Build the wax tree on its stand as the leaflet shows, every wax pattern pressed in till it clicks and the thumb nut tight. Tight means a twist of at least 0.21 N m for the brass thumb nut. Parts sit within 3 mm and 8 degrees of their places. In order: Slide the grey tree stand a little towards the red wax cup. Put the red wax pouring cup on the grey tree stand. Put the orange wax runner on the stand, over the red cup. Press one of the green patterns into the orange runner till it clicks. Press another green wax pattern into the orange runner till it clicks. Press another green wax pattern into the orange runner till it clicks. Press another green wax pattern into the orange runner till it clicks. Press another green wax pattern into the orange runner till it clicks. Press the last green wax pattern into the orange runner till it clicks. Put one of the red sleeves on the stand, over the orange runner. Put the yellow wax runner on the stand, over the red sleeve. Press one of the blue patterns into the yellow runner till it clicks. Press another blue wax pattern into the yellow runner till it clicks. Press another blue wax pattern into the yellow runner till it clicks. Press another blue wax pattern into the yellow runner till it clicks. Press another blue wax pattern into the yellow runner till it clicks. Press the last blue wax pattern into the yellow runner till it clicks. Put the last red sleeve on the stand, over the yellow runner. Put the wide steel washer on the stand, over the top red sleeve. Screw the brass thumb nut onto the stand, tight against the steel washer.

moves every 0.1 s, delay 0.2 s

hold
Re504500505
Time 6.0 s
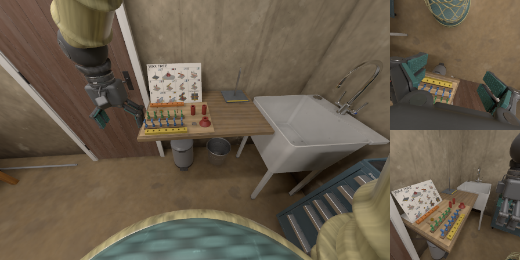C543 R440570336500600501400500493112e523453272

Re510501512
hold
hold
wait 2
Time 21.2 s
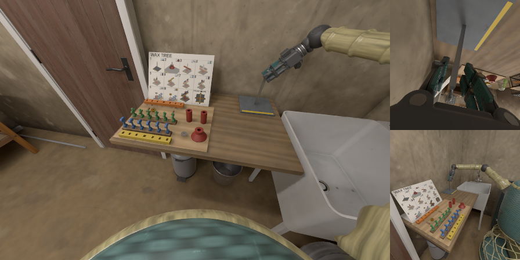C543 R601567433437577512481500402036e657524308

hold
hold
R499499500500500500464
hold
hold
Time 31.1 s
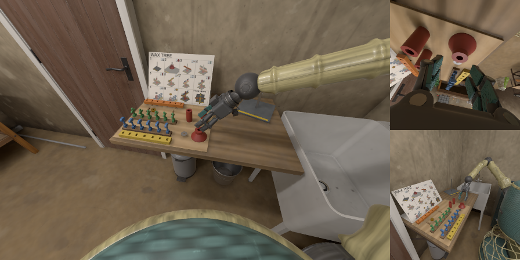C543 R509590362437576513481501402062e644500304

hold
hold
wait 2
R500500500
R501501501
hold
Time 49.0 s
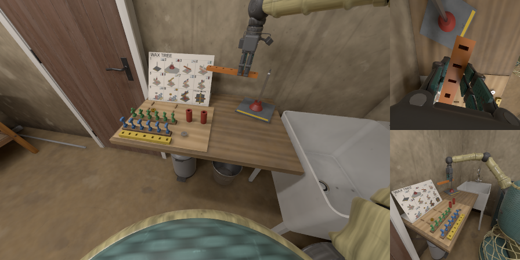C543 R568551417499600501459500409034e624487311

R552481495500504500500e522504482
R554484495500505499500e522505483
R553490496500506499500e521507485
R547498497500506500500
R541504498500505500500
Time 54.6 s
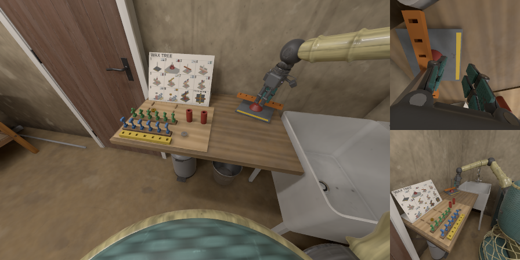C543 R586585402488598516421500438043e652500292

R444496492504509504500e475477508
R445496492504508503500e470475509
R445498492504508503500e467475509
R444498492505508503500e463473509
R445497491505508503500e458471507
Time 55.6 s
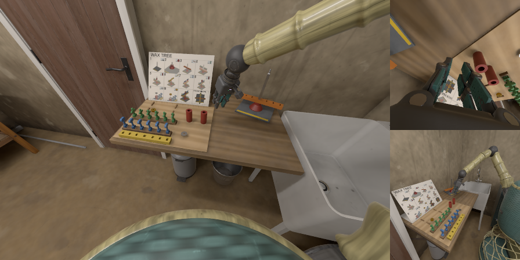C543 R526582391488592537405500469024e608468298

R445499490507510502500e447485504
R445500492507511502500e454494510
R447501494507513501500e455499515
R447503495509514501500e455503519
R449506496510515501500e456509524
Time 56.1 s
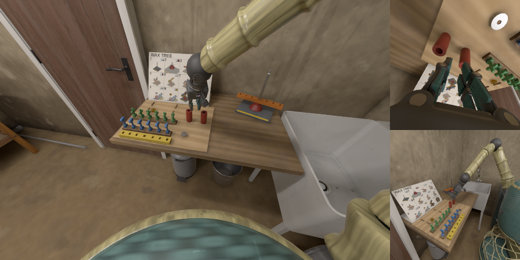C543 R496582386495586550400500490024e577461301

R455507498509515501500e454509521
R464508500508513500500e448504509
R474506499507510500500e453501500
R484504499505507500500
R493502500
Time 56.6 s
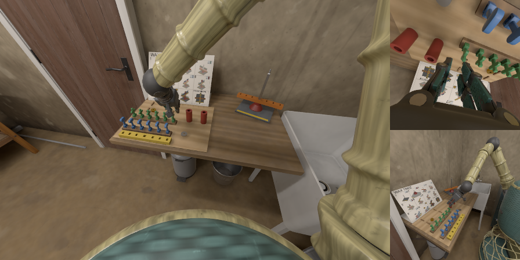C543 R474586384509577563401499515024e552464309

R498501500501501500500
hold
hold
hold
hold
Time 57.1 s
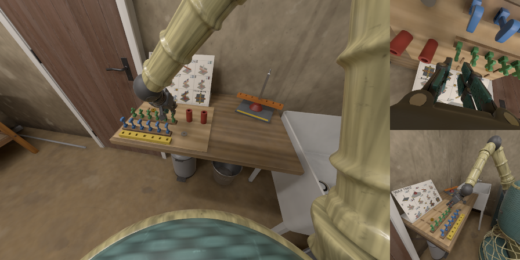C543 R472587384511576564402499519024e547464308

R501500500
R501500500
R501500500
R501500500
hold
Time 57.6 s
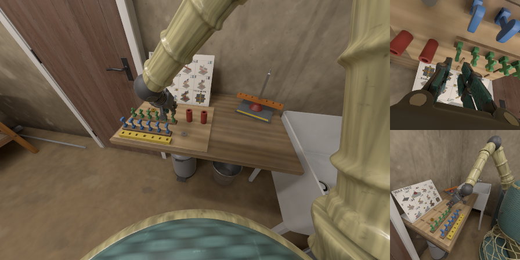C543 R473587384511576564402499519024e547464308

hold
R500510503
R501519506499500500500
R501523508e493511514
R501521508e493510514
R501514505e494507509
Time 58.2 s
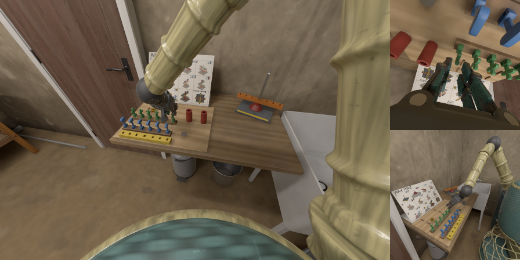C543 R473592386511576564402499519024e544467312

R501508503e496504505
R500504501e498502502
R500501500e499501501
hold
R500499500500500500476
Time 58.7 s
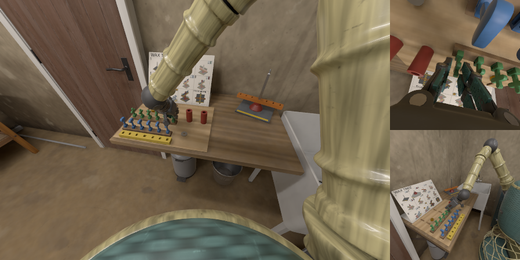C543 R473598389511576564402499519024e542469314

hold
hold
hold
hold
hold
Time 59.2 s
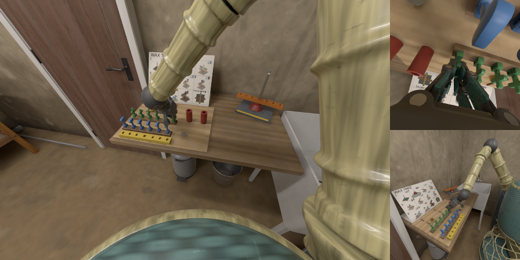C543 R474598389511576564402499519007e542469314

R500491499
R502481498
R513473494500502500500e520488485
R525471489500504499500e528485481
R537472487500504500500e535483477
R544477487500504500500e539485476
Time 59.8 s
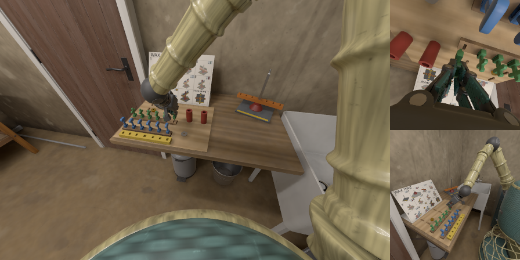C543 R479588386513576563402499521007e551464308

R549482491500504499500e541489479
R551485495499505499500e542492481
R552487500499504500500e542495483
R552490504500504500500e541498485
R553492507500504499500e540501487
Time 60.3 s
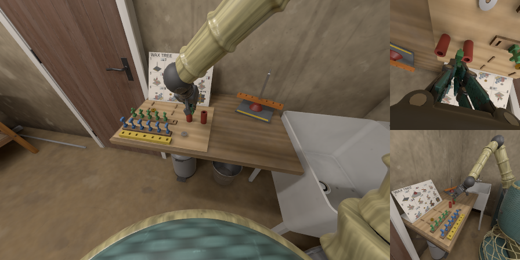C543 R505578382517576562404499528007e574458297

R552494509500503499500e538503488
R551496510500503499500e537504488
R551497510500503499500e536506489
R552497511500503500500e536507489
R552498511500503500500e536508489
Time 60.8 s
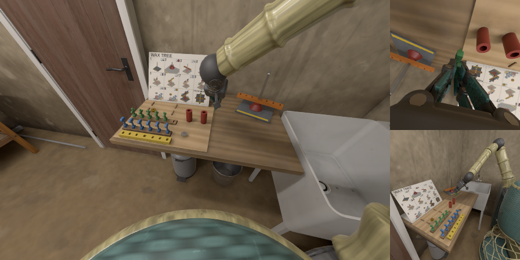C543 R534574388521576561406499533007e596460290

R552499511500503499500e534510489
R552500511500504499500e532511489
R551500512e531511490
R550501513501503500500e529512491
R550502513501504500500e527512492
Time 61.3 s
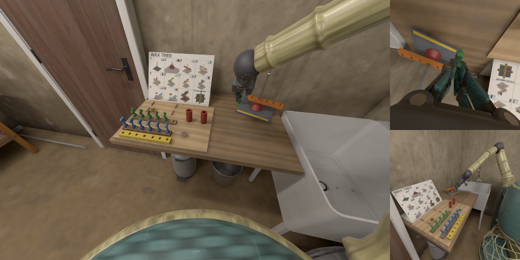C543 R563574394524577559407499538007e616466284

R550502514500504499500e525513493
R550502516500504499500e522513496
R549504518500505499500e519513499
R547505523500506499500e514512506
R542506527500506500500e508511512
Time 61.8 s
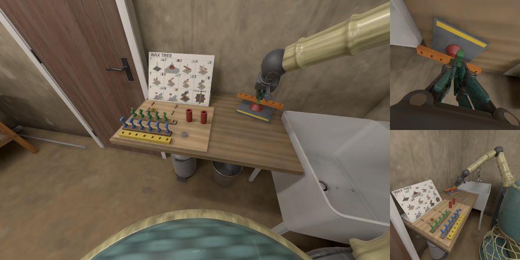C543 R591576403528577558410499545007e630473281

R533507529500506500500e502509518
R523507527501506499500e497508521
R513505521501504499500
R505503514501503499500
R501500506
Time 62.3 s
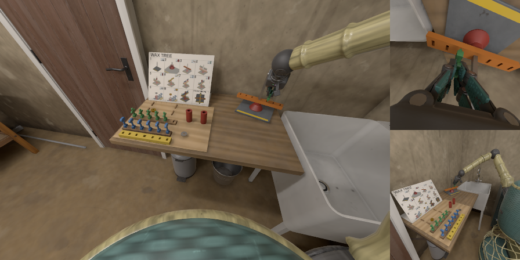C543 R607580417534577554415499553007e632479290

hold
R499499500
hold
hold
hold
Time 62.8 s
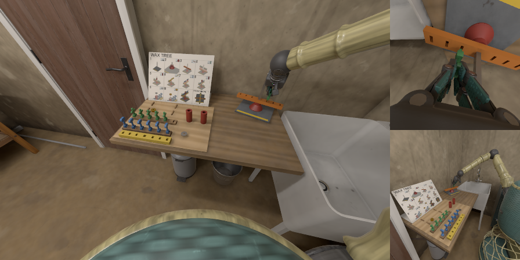C543 R608580419535576554416499555007e630479291

R498499500
hold
hold
hold
R500501500499500501500
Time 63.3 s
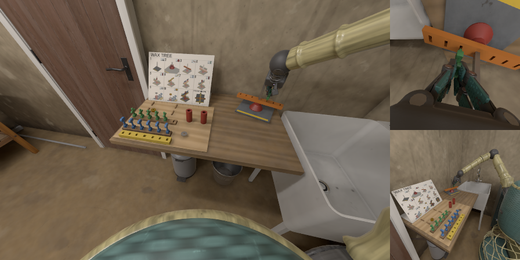C543 R607580419535576554416499555007e630478292

R500504500
R500507500
R499508500
R499508500
R499509499
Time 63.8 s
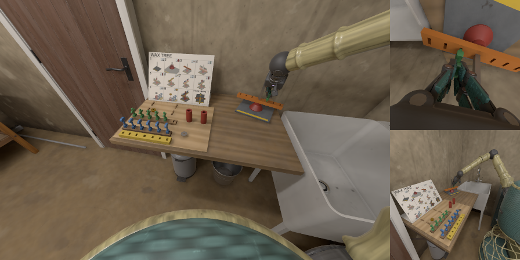C543 R607582419534577554416499555007e630479293

R499506499
R499505500
hold
hold
R499502500
R499501500499500500514e503502500
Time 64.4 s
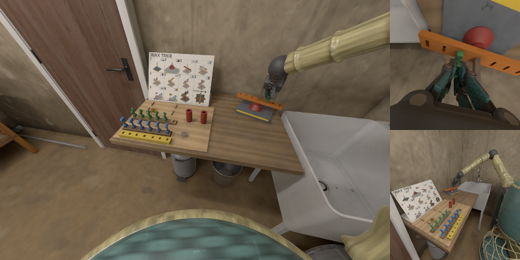C543 R607584419534577554416499555007e630480294

R499500500
hold
hold
R499498498
R496492494
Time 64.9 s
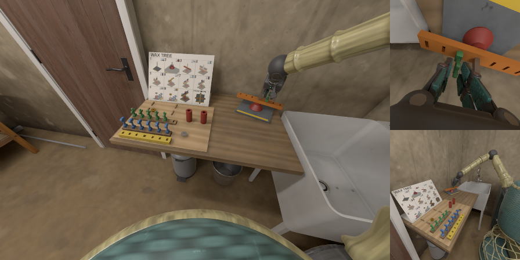C543 R607584419534577553416499555021e631480294

R493485489
R488479482500499500500
R485478476500498500500e503490475
R479485467500496500500e504490473
R473493463500495500500e501490474
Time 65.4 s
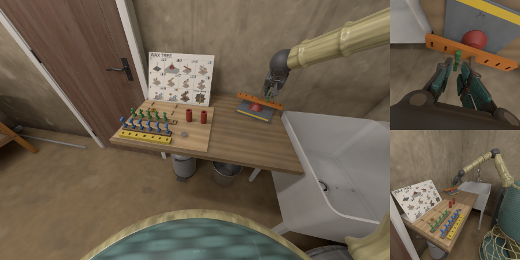C543 R603576411533577554416499554021e631476285

R463498466500495499500e493489484
R456501474500496499500e485488496
R451502484499497500500e478487507
R448502491499497501503e473488514
R447501496500497501500e470489517
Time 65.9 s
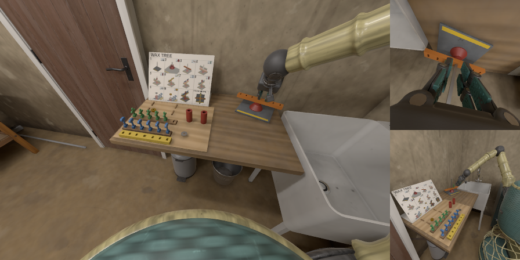C543 R582575395530576557411500546021e625469279

R447501498500497500500e468490519
R447502499499496500500e466491519
R447501499e466492518
R447501497500497501500e465493518
R446502497500496500500e464493516
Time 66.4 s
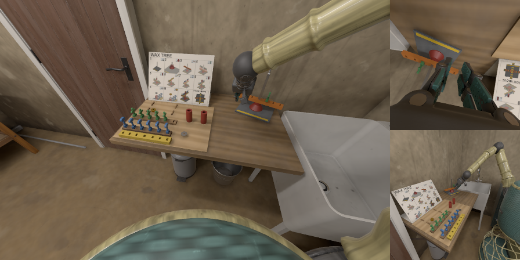C543 R553575393527577558409500542024e607463289

R447502496500497500500e463494515
R448502495500497501500e464495513
R448503494500497501500e465496513
R448503494500497500500e464498512
R449503494500497500500e464499511
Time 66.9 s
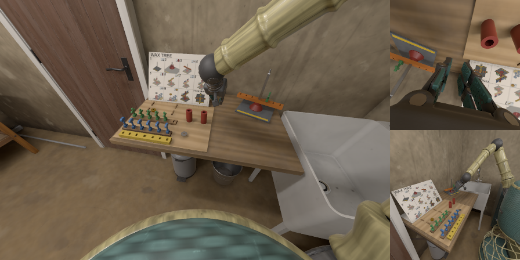C543 R524577391523577560407500537024e585460297

R448503494500496501500e464499511
R448504495500496501500e464501511
R448505496500496500500e463503511
R448506497500496500500e463505511
R448506497501495500500e464506511
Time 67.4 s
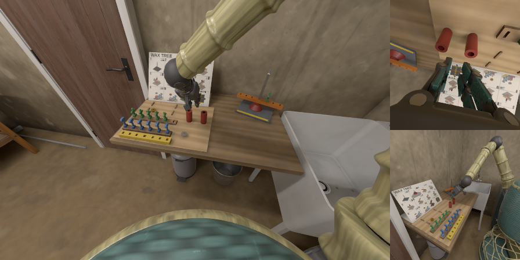C543 R496579387520577561405500531024e564460303

R449509498501495501500e464508512
R451511500500495501500e465509512
R456512501500494500500e469510512
R465511501500495500500e476509510
R477508501500496501500e484507507
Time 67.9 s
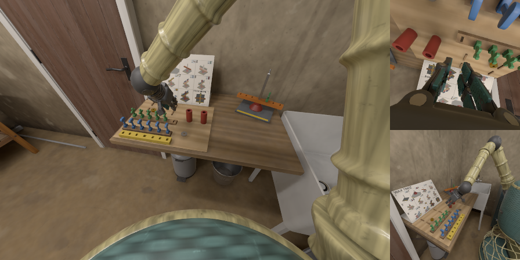C543 R468584386515576563402500522024e544465309

R486505502e491504504
R494502501e497502502
hold
hold
hold
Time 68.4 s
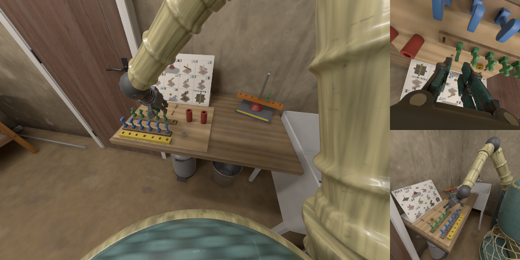C543 R461587387512576563402500519024e539467311

hold
hold
R501501499
hold
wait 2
R501509503
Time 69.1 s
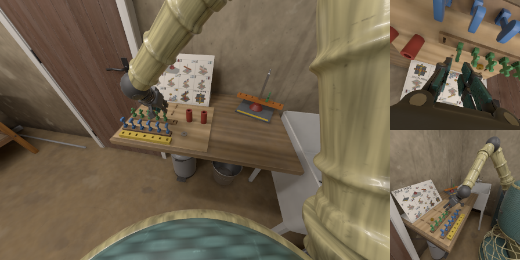C543 R461587387512576563402500519024e539467311

R501518507
R501523509e492510512
R501520508e493510511
R502514505e495507507
R501509502e497504504
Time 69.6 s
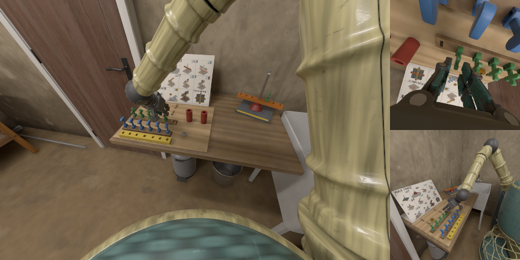C543 R462596390512577563402500519024e535471315

R500504501
hold
hold
R500500499500499500476
hold
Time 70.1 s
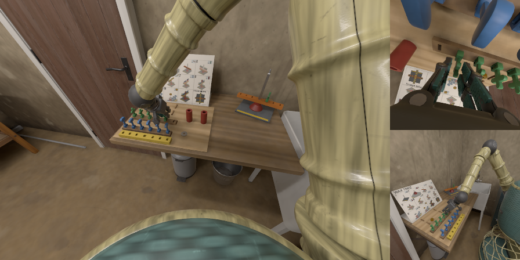C543 R462598391512576563402500519024e534472317

R500499500
hold
hold
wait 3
R500491500
R502482501500501500500
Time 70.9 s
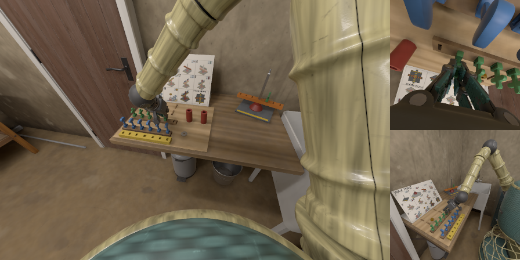C543 R462598391511576564402500518007e535472316

R512478506500503500500
R524480513500504500500e523494498
R536485519500504500500e530496502
R544490522500504500500e532497502
R547491521500504500500e532498500
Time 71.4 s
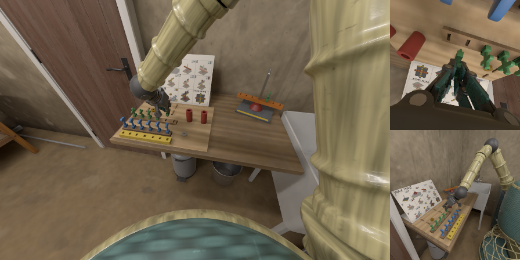C543 R469589395514576563402499522007e545469315

R548491520500505500500e532498499
R550491518500505499500e533498498
R550492516500504499500e533498496
R549492515500504500500e533499495
R550492514501504500500e534499494
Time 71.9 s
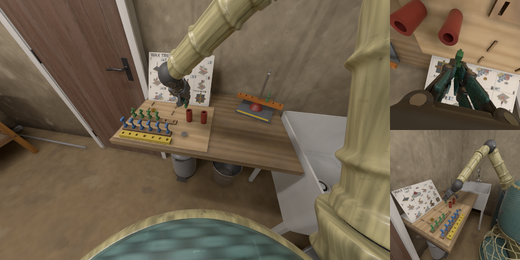C543 R496584406519577561405500530007e564467314

R551492514501503499500e534500493
R550492513500503499500e533501493
R550492512500504500500e533501492
R551493512500504500500e532502492
R551494511500504500500e532503492
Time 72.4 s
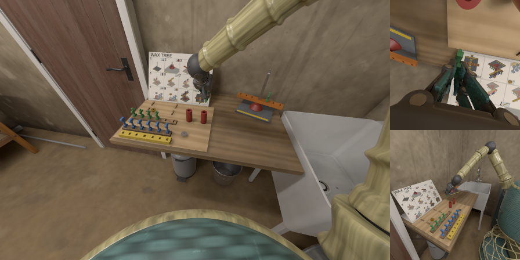C543 R524580414523576560407499536007e583467310

R551494511500504500500e531504492
R551495512500504499500e529505492
R551496512500504499500e528506493
R551497512500504499500e527507493
R551498512501505500500e525508494
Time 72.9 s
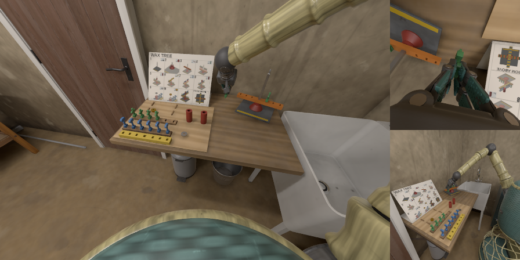C543 R552577421527577558409499542007e601470306

R551501512501506500500e523509496
R549504511500506499500e520509498
R543506510500505499500e516509501
R536506509500505500500e512507502
R525505506500504500500e506505502
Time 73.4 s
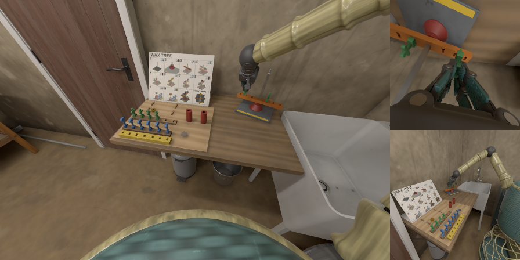C543 R580577428532577556414499551007e614475304

R513504503500502499500e503504502
R505502501
R501500500500501500500
hold
hold
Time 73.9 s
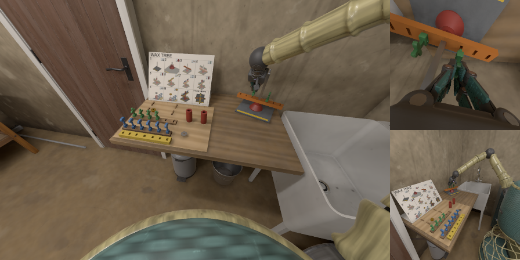C543 R590580430535576554416500555007e616477305

hold
hold
R499499500
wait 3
R499502500
R499505500
R500507500
R500508500
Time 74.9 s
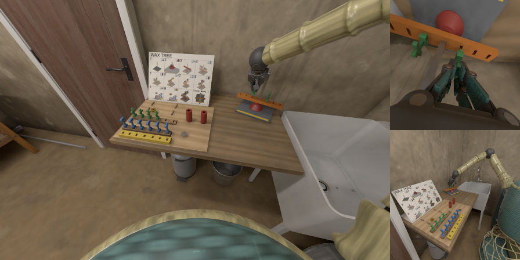C543 R590580430535577554417499555007e615477306

R499508500
R499508500
R499506499
R499504499
R499504499499500501500
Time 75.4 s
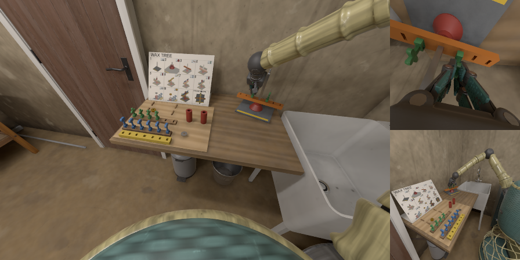C543 R590584431535576554417499555007e614478308

hold
hold
R500502499
R500500499499501501514
hold
hold
